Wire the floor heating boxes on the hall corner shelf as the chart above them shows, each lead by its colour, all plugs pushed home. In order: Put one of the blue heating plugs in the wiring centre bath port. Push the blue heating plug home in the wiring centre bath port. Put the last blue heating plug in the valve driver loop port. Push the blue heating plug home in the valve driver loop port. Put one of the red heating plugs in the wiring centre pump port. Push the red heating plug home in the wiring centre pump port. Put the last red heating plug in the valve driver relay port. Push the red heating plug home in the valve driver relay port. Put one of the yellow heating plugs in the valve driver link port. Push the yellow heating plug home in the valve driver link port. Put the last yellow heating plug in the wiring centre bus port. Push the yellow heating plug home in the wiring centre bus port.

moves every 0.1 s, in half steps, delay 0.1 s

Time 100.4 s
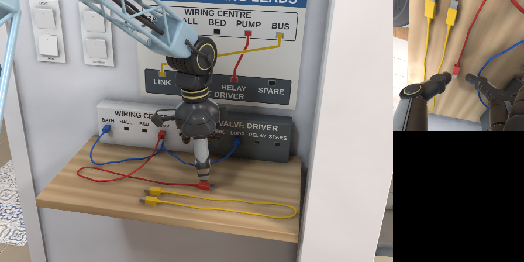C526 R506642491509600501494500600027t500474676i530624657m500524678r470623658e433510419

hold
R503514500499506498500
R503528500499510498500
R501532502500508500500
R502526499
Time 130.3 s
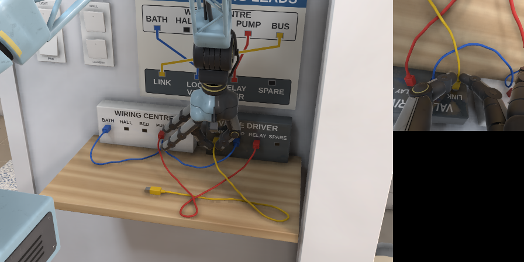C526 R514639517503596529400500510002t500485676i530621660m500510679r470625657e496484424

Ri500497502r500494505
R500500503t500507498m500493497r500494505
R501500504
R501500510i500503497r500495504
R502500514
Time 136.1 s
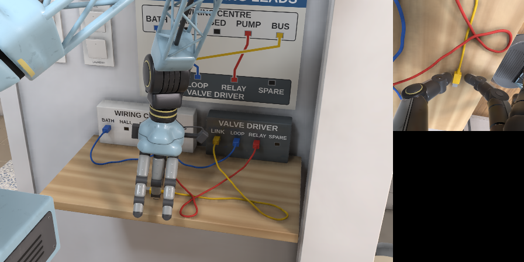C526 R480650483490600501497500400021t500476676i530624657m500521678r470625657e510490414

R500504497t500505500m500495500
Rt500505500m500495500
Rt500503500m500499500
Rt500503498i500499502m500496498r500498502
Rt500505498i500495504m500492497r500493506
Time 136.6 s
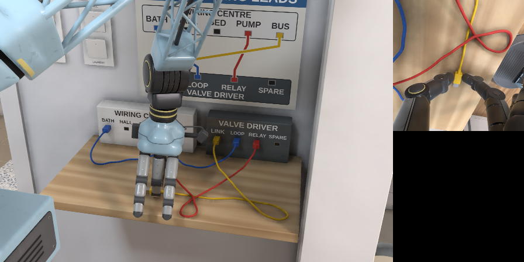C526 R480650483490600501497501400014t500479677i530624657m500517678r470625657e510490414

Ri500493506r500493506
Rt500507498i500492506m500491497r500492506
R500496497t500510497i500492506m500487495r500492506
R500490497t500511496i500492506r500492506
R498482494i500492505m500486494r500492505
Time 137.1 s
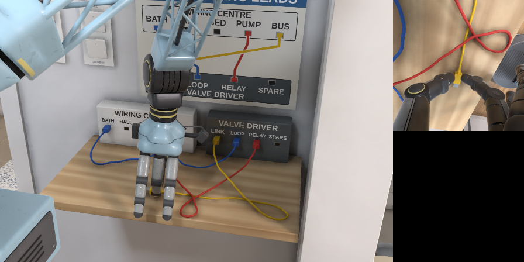C526 R480649483490600501497500400011t500481676i530615665m500515678r470614665e510490414

R497478484500502500500i500492505r500492505
R496476464500512500500i500492505r500492505
R496478443500522500500i500492505r500492505
R496484427498530501500i500492504r500492504
R497486419498536501500i500491504
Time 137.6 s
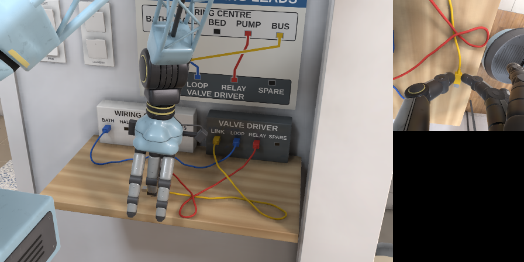C526 R479644474491600502486500401011t500481676i530603672m500515678r470602673e507482409

R497486419500538500500
R497480424500538500500i500496502r500496501
R502470446498538501500
R508462469498538501500
R514454491498538501500
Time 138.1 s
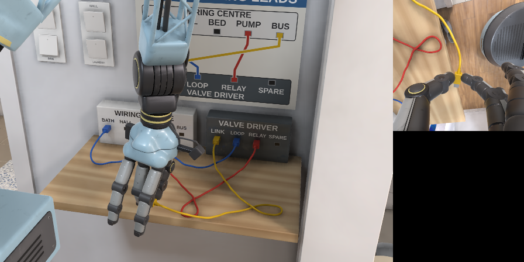C526 R479638456492600505452501412011t500481676i530595676m500515678r470594676e499467401

R515448503498536501500
R515452508500530500500
R512462508500524500500
R505480506498514501500
R501492502
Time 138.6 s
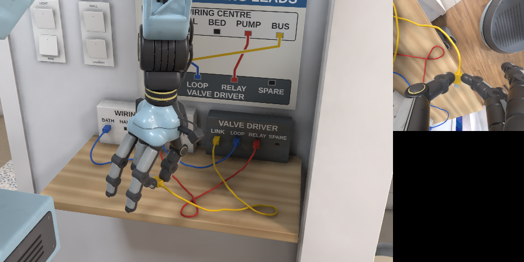C526 R483626457493600507429500430011t500481676i530595676m500515678r470594676e493458393

R500500500500500500500
R500500500
hold
hold
hold
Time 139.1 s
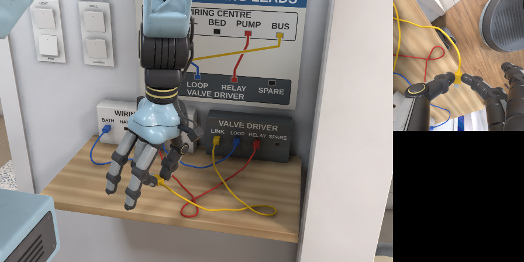C526 R483626457493600507429500430011t500481676i530595676m500515678r470594676e493458392

hold
hold
R504500523500510500500
R507500552500522500500
R507500580500532500500
R510500596502540499500
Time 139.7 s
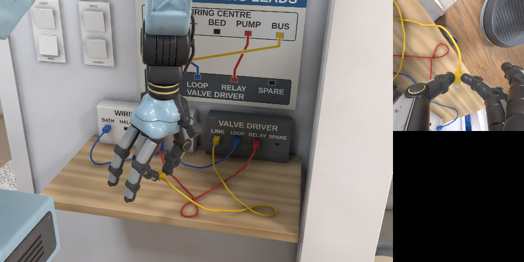C526 R484626464494600508421500438011t500481676i530595676m500515678r470594676e493459395

R512500607502544499500
R513498615500546500500
R513498617500546500500
R513500615502546499500
R512504613500546497500
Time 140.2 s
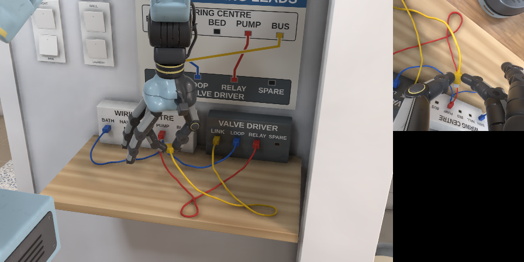C526 R487626494497600509403499475011t500481676i530595676m500515678r470594676e488466412

R511508609500542497500
R512526592503530497500
R512542571503518497500
R512550548502508499500
R508546535
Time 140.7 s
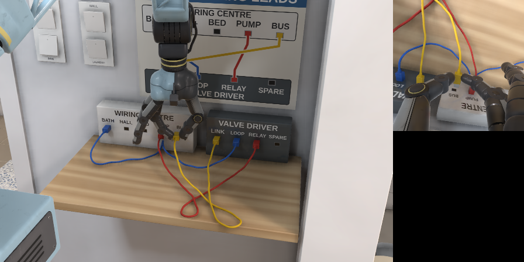C526 R490633518501600509400501504011t500481676i530595676m500515678r470594676e482478430

R506528516
hold
R500500497
hold
hold
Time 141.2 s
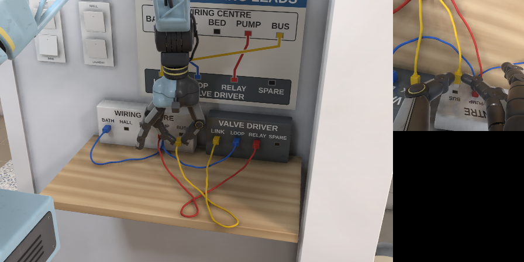C526 R491638521501600510400501504011t500481676i530595676m500515678r470594676e483485435

Ri500503499m500487495r500502499
Ri500507497r500507497
Ri500507497
Ri500507497r500507497
Ri500507496r500507496
Ri500506496r500507496
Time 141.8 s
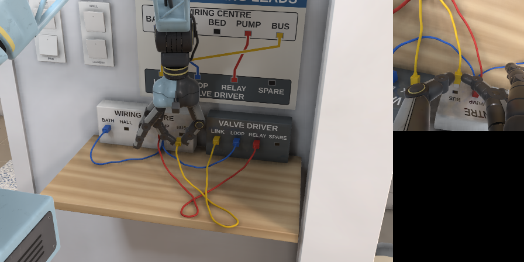C526 R491638521501600510400501504011t500481676i530602673m500515678r470601673e483485435

Ri500506496r500506496
Ri500506496r500506496
Ri500506496r500506496
hold
hold
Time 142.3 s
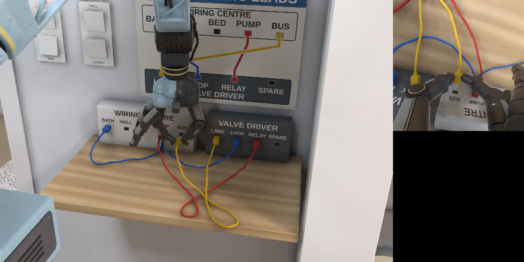C526 R491638521501600510400501504011t500481676i530611667m500515678r470610667e483485435

R501500510502502499500
R501500520502504499500
R501500523
R503500519
R503500513
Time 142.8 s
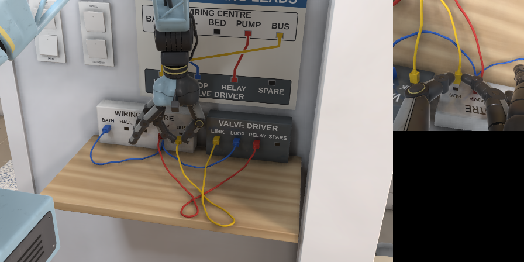C526 R491638525502599510400501506011t500481676i530613666m500515678r470613666e482486437

R503500510
R503500510
R503498510
hold
R501500504
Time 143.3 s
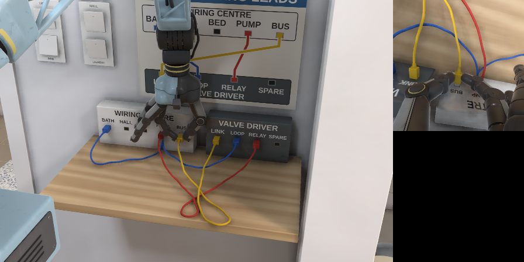C526 R492638527502599510400501506011t500481676i530613666m500515678r470613666e482488438

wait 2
Rt500507497i500505497m500490496r500505497
Rt500502499i500502499m500497499r500502499
R500500500t500499500i500498501m500501500r500499501
Ri500498501
Rt500499500i500498501
Rt500499500m500501500
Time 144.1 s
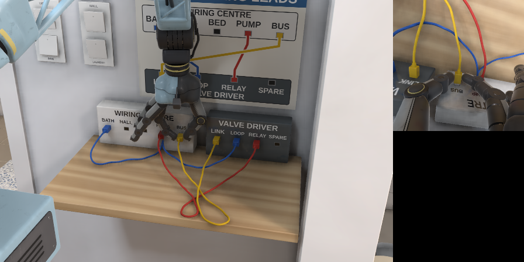C526 R492638528502599510400502506014t500480676i530614665m500517678r470614665e482488438

Rt500497500m500503500r500499500
Rt500496500m500504500
Rm500503500
Rt500499500i500505496m500503500r500506496
R500500497502502499500i500508494r500508495
